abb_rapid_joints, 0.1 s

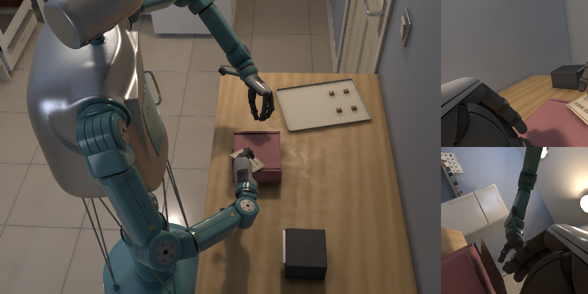R joints 16 34 -42 87 -48 45 54, 391 -56 94, 38 68 -63, -13 71 69, 31, tips 16 23 124, 21 69 126, 4 69 125. L joints 78 46 -123 85 29 26 74, 448 127 112, -14 -61 -78, -73 59 -33, 6, tips 15 -37 124, 21 -58 126, 4 -57 126. Torso joints 441. Base. Camera 260 -1015 1309, 3 65 -76, 99 -11 -5
T_ROB_R: MoveAbsJ [15.5,34.3,-42.3,86.9,-47.9,44.6,54.0], vmax, fine, tool0;
T_ROB_R: g_MoveTo 30.8;
T_ROB_R: Set_thumb [15.6,22.9,124.4];
T_ROB_R: Set_index [21.2,68.7,125.8];
T_ROB_R: Set_middle [4.0,68.7,125.4];
T_ROB_L: MoveAbsJ [77.7,45.6,-122.9,85.3,29.4,25.6,73.9], vmax, fine, tool0;
T_ROB_L: g_MoveTo 5.9;
T_ROB_L: Set_thumb [14.9,-36.5,124.3];
T_ROB_L: Set_index [21.0,-57.5,125.6];
T_ROB_L: Set_middle [3.6,-57.4,125.8];
Set_torso [441.0];
Set_base [0.0,0.0,0.0];

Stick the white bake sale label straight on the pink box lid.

T_ROB_R: MoveAbsJ [19.8,32.8,-43.5,80.6,-46.5,54.1,52.8], vmax, fine, tool0;
T_ROB_R: g_MoveTo 31.0;
T_ROB_R: Set_thumb [15.4,22.9,124.4];
T_ROB_R: Set_index [21.1,68.2,125.8];
T_ROB_R: Set_middle [4.0,67.9,125.5];
T_ROB_L: g_MoveTo 6.4;
T_ROB_L: Set_thumb [14.6,-35.6,125.0];
T_ROB_L: Set_index [21.0,-57.7,125.7];
T_ROB_L: Set_middle [3.4,-57.8,125.8];
Set_base [0.0,-0.1,0.0];
